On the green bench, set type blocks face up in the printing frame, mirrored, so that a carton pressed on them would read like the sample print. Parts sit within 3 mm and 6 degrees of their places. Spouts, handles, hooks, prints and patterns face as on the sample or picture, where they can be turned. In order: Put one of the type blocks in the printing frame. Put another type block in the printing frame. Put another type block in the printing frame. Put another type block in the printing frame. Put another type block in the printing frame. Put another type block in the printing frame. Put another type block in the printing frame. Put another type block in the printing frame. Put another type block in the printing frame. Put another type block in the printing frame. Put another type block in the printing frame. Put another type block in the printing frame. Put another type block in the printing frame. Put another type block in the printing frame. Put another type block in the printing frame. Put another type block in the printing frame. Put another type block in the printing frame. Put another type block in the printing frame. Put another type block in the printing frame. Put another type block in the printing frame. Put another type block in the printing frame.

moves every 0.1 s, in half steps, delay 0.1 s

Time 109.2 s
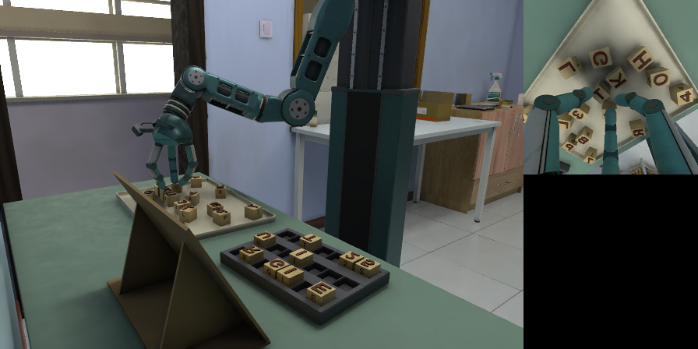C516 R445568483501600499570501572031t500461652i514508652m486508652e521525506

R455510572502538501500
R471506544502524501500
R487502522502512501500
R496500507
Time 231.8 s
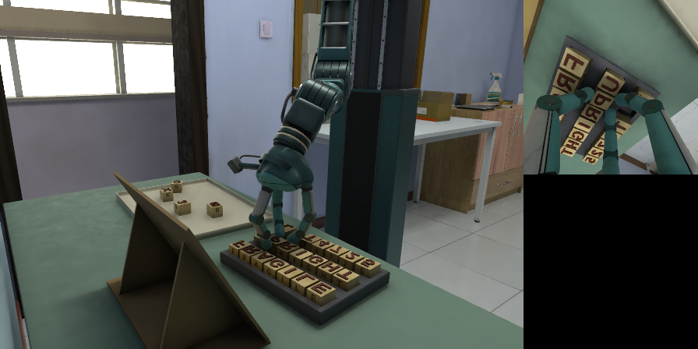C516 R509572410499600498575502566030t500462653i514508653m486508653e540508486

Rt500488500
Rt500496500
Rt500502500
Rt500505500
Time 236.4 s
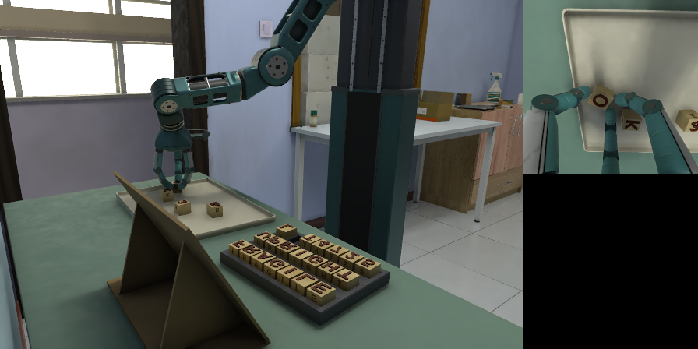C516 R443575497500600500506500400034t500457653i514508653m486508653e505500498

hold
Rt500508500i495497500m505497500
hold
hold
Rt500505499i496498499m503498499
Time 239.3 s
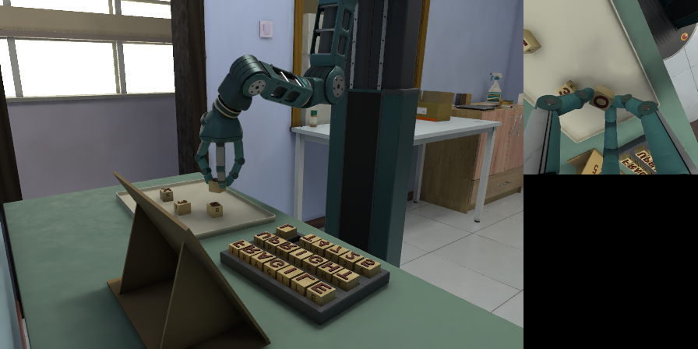C516 R479562459500600501591500458021t500463652i509505652m491505652e539511501

R587502407497428497500
R587502407499428496500
R587504407500426498500
R585508408498428499500
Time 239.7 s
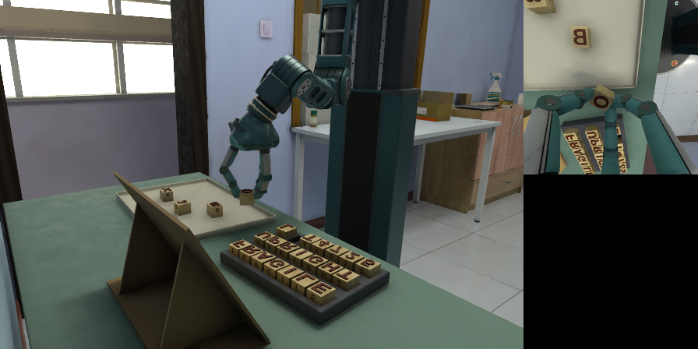C516 R498562441500600501600500508021t500463652i509505652m491505652e543512501

R582514413497432497500
R571512426497442497500
R556510440498454499500
R534506461498470499500
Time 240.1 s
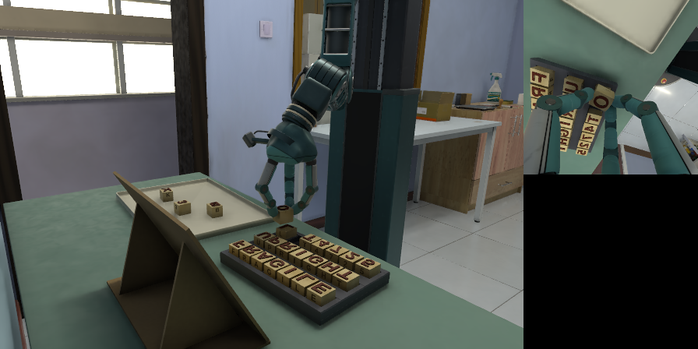C516 R514564424500600501584499554021t500463652i509505652m491505652e544511497

R518502479498486499500
R505500495500496498500
hold
R498500500500500498500
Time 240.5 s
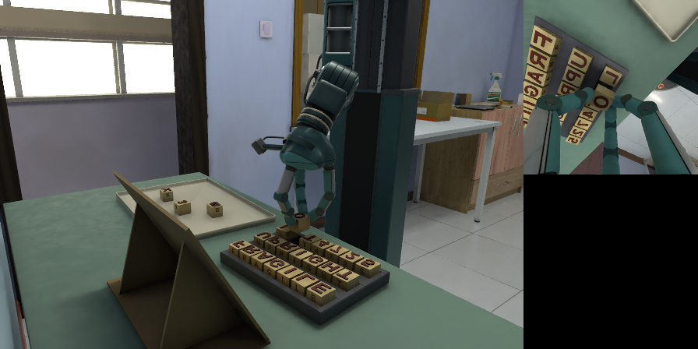C516 R519565419501600501576499565021t500463652i509505652m491505652e544511495

hold
hold
R500504500498498500500
R500510500
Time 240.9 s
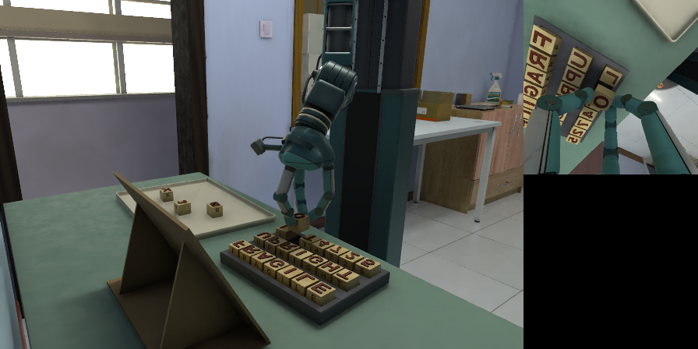C516 R519565419501600501576499565021t500463652i509505652m491505652e544511495

R500518500
R500522500
R500522500
R500522500
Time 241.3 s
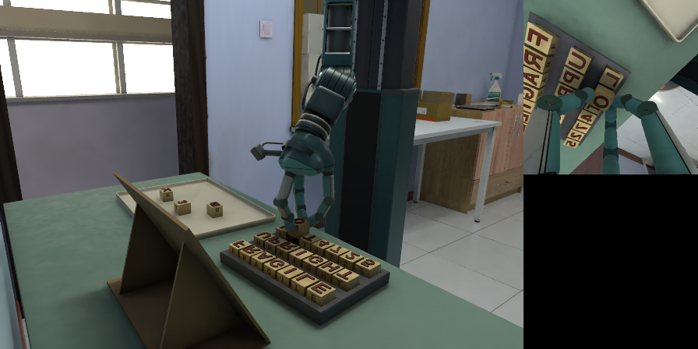C516 R519568419501600500575499566021t500463652i509505652m491505652e544511495

R500518500
R500514500
R500510500
hold
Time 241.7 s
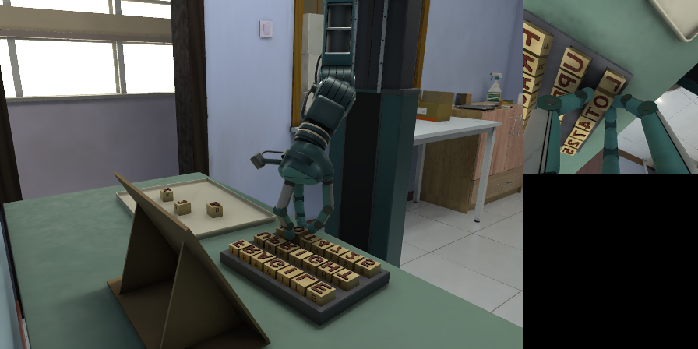C516 R519572418501600500575499566021t500463652i509505652m491505652e544511495

R500502500500498500500
hold
hold
hold
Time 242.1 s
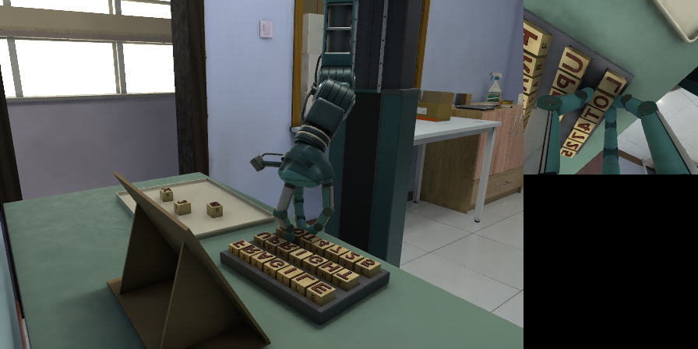C516 R519573418501600500575499566021t500463652i509505652m491505652e544511495

Rt500490500i506504500m494504500
Rt500485500
Rt500484499
Rt500492499i505503500m495503500
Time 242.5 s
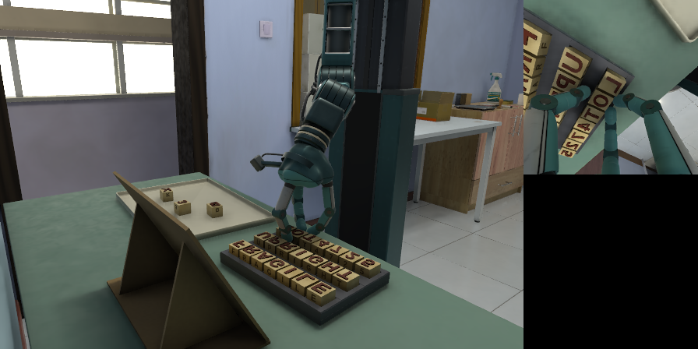C516 R519573418501600500575499566034t500453653i513507652m487507652e544511495

Rt500504500i501501500m499501500
R500500500t500512500
Rt500514501i499499501m501499501
hold
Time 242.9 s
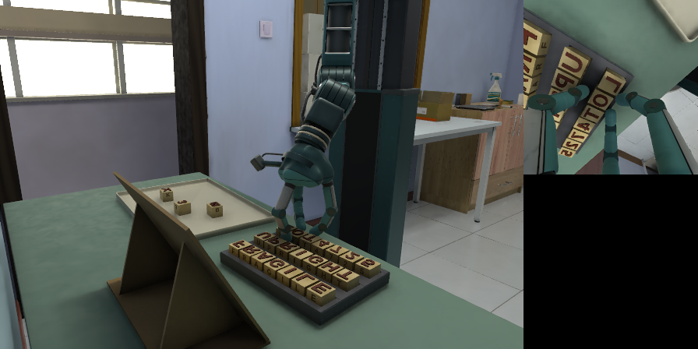C516 R519573419501600500575499566035t500457652i515509652m485509652e544511495

hold
hold
hold
R500498500
R500496500
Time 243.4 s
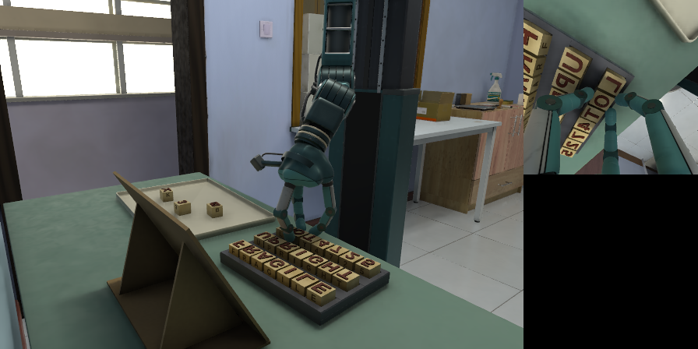C516 R519573418501600500575499566030t500463653i514508653m486508653e544511495

hold
hold
R500498500i499499499
hold
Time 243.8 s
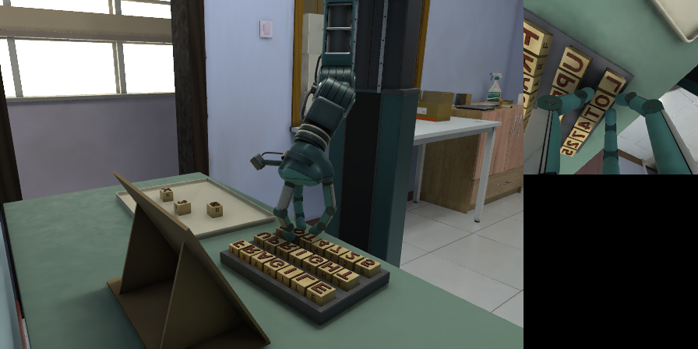C516 R519572418501600500575499566030t500463653i514508653m486508653e544511495

Ri498499498
Ri498499498
Ri498499499
hold
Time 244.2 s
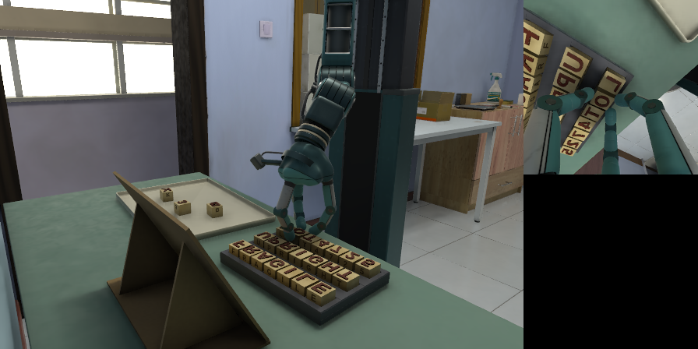C516 R519572418501600500575499566030t500463653i514508652m486508653e544511495

Rt500498500i498499499
Rt500493500
Rt500489500
Ri500500499
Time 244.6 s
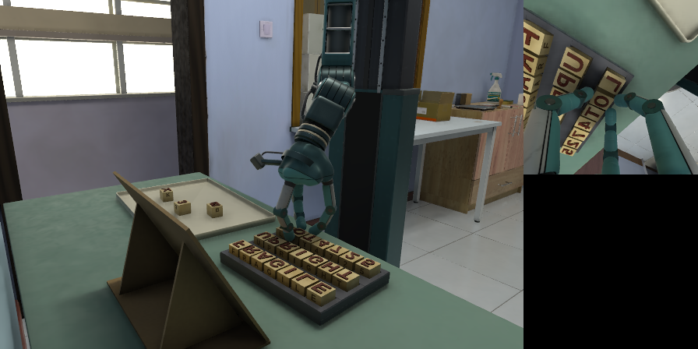C516 R519572418501600500575499566030t500461653i512507651m486508653e544511495

Rt500498500i501501501
Rt500503500
Rt500504500i502501502
Rt500503500
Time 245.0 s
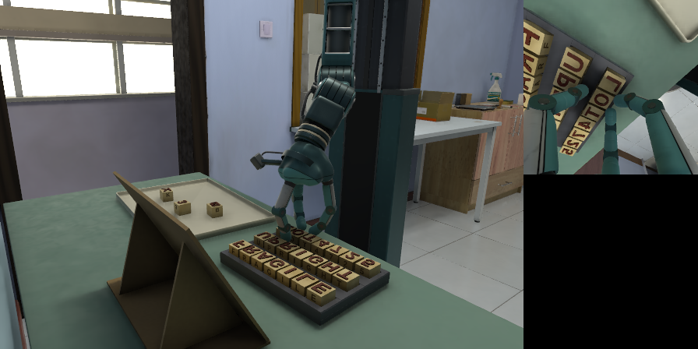C516 R519572418501600500575499566035t500454653i513507651m486508653e544511495

hold
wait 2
R500496500
R500488500
R500472502
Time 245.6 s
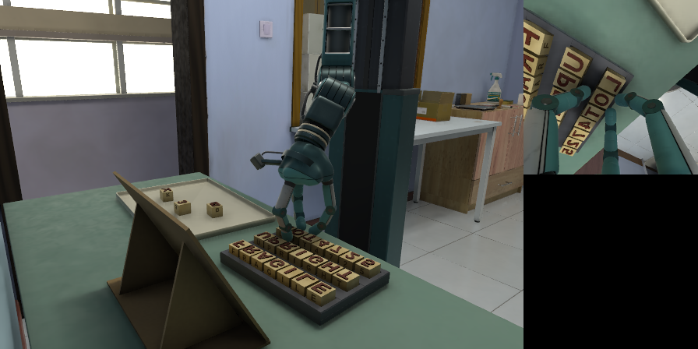C516 R519572418501600500575499566034t500457653i514508652m486508653e544511495

R500458500500502500500
R497446495502504500500
R490436486504510501500
R479426470509522502500
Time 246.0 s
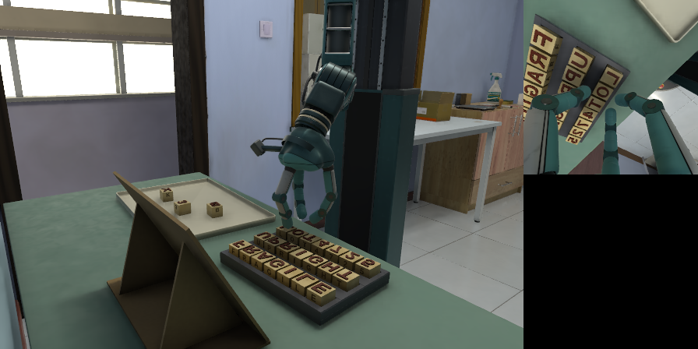C516 R519564418501600500576499565034t500457653i514508652m486508653e544511494

R469420454513534503500
R459420442516544506500
R454428437518548508500
R460446444516544508500
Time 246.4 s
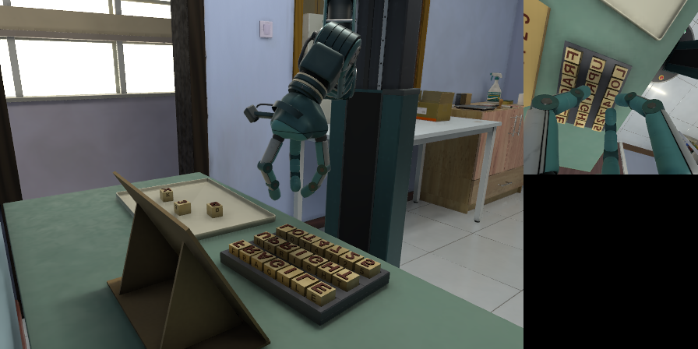C516 R513548410500600507588497547034t500457653i514508652m486508653e541505477

R467464454513536509500
R479480474508522506500
R490488486503510503500
R497496497500504502500
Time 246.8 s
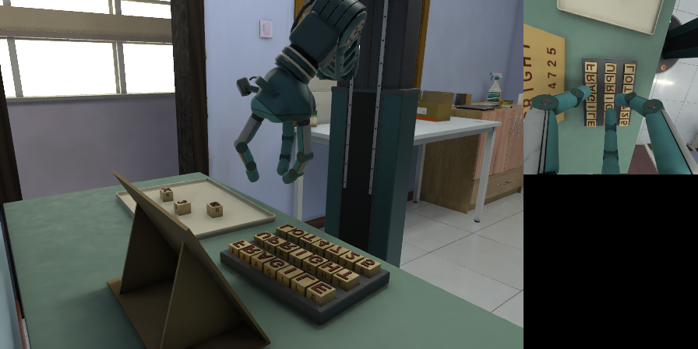C516 R506540401498598517597498523034t500457653i514508652m486508653e537494459

hold
hold
hold
Rt500479499i506504499m494504499
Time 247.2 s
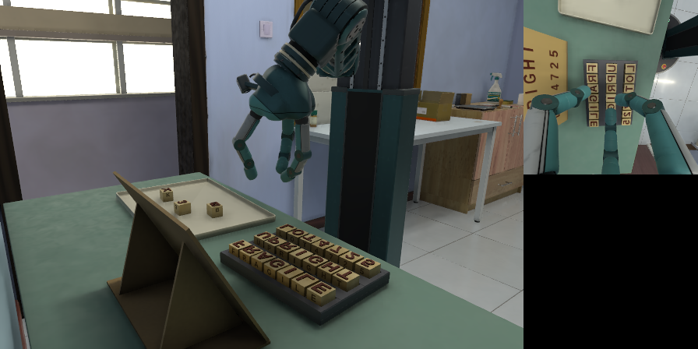C516 R506539401497598517598499521034t500457653i514508652m486508653e537494458

Rt500485501i511506502m490506502
Rt500487501i514508505m486508505
Rt500494501i514508504m486508504
Rt500494501i515509503m485509503
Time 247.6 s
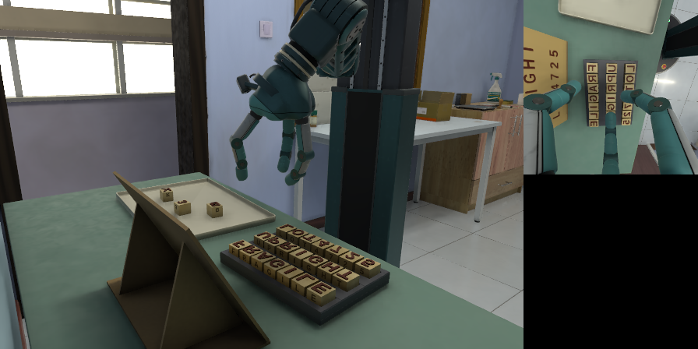C516 R506540401497598517598499521061t500441654i525514655m475514656e537494458

Rt500494501i515509502m485509502
Rt500494500i515509501m485509501
Rt500494500i515509500m485509500
Rt500493500i515509499m485509499
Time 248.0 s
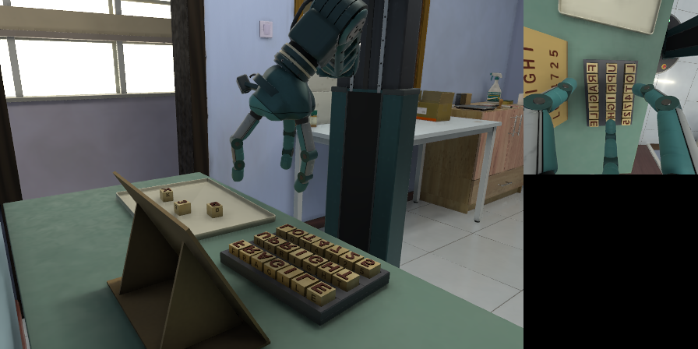C516 R506540401497598517598499521092t500434655i542524658m458524658e537494458

Ri515509498m485509498
Rt500494500i515509497m485509497
Rt500494499i515509496m485509496
Rt500494499i512507497m487507496
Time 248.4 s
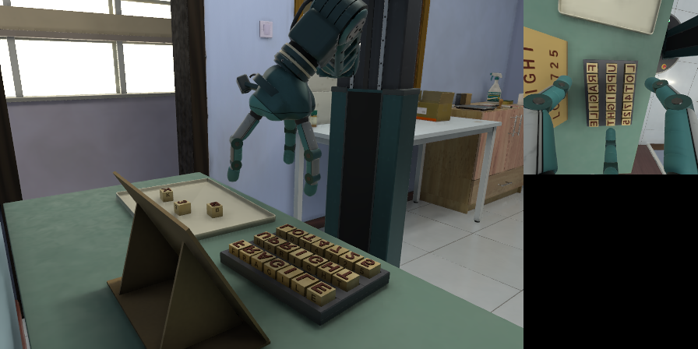C516 R506540401497598517598499521125t500426655i560534656m441534656e537494458

Rt500494499i508505498m491505497
Ri506503499m494504499
Rt500495499i505503499m496503499
Rt500495499
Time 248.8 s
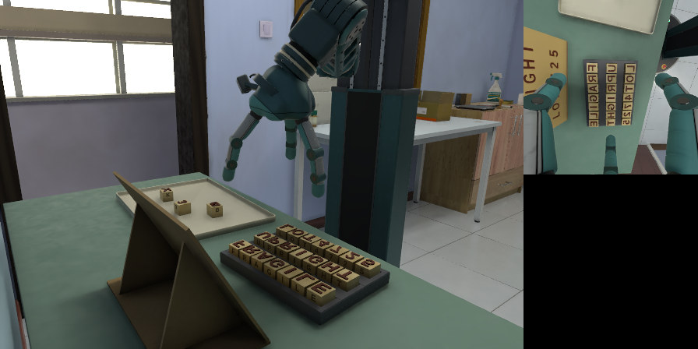C516 R506540401497598517598499521147t500419653i571541653m429541653e537494458

Rt500497499
hold
hold
hold
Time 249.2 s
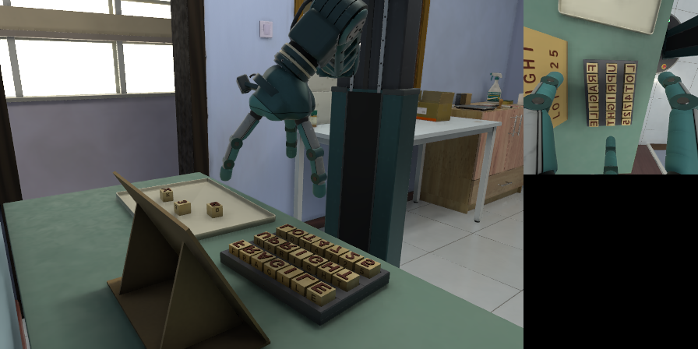C516 R506540401497598517598499521148t500415652i573542652m427542652e537494458

hold
hold
hold
hold
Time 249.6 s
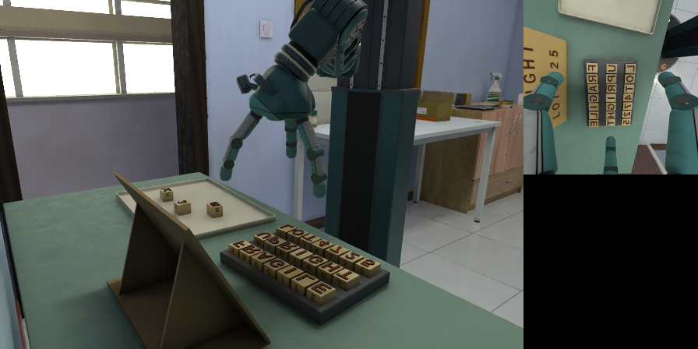C516 R506540401497598517598499521148t500415652i573542652m427542652e537494458

done
